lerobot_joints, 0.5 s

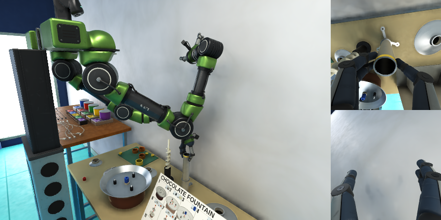R joints 31 51 116 102 -108 25, 567 -245 859, 62 73 29, 33 -58 75, 126, tips 0 -75 146, 12 74 147, -12 74 147. L joints -41 47 41 36 -71 111, 555 -269 235, 0 0 -100, -22 -97 -1, 35, tips 0 26 145, 12 -26 146, -12 -25 147. Torso joints 709. Base. Camera -207 -907 810, 65 71 -28, 74 -67 2
{"right_j1.pos": 31.5, "right_j2.pos": 50.9, "right_j3.pos": 116.1, "right_j4.pos": 101.8, "right_j5.pos": -107.9, "right_j6.pos": 24.7, "right_grip.pos": 100, "right_thumb_x.pos": 0.0, "right_thumb_y.pos": -74.9, "right_thumb_z.pos": 145.6, "right_index_x.pos": 11.5, "right_index_y.pos": 73.7, "right_index_z.pos": 146.7, "right_middle_x.pos": -11.5, "right_middle_y.pos": 73.7, "right_middle_z.pos": 146.7, "left_j1.pos": -40.8, "left_j2.pos": 47.3, "left_j3.pos": 41.5, "left_j4.pos": 36.5, "left_j5.pos": -71.4, "left_j6.pos": 111.2, "left_grip.pos": 27, "left_thumb_x.pos": 0.0, "left_thumb_y.pos": 26.3, "left_thumb_z.pos": 144.9, "left_index_x.pos": 11.5, "left_index_y.pos": -25.7, "left_index_z.pos": 146.4, "left_middle_x.pos": -11.5, "left_middle_y.pos": -25.1, "left_middle_z.pos": 146.9, "t1.pos": 709.3, "forward.pos": 0.0, "left.pos": 0.0, "turn_left.pos": 0.0}

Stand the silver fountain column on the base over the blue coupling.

{"right_j1.pos": 31.5, "right_j2.pos": 50.8, "right_j3.pos": 116.2, "right_j4.pos": 101.8, "right_j5.pos": -107.9, "right_j6.pos": 24.7, "right_grip.pos": 100, "right_thumb_x.pos": 0.0, "right_thumb_y.pos": -74.8, "right_thumb_z.pos": 145.6, "right_index_x.pos": 11.5, "right_index_y.pos": 73.6, "right_index_z.pos": 146.8, "right_middle_x.pos": -11.5, "right_middle_y.pos": 73.6, "right_middle_z.pos": 146.8, "left_j1.pos": -40.8, "left_j2.pos": 46.8, "left_j3.pos": 45.9, "left_j4.pos": 35.8, "left_j5.pos": -74.4, "left_j6.pos": 113.5, "left_grip.pos": 14, "left_thumb_x.pos": 0.0, "left_thumb_y.pos": -4.6, "left_thumb_z.pos": 131.6, "left_index_x.pos": 11.5, "left_index_y.pos": 0.6, "left_index_z.pos": 137.4, "left_middle_x.pos": -11.5, "left_middle_y.pos": 1.2, "left_middle_z.pos": 136.7, "t1.pos": 709.6, "forward.pos": 0.1, "left.pos": 0.0, "turn_left.pos": 0.0}
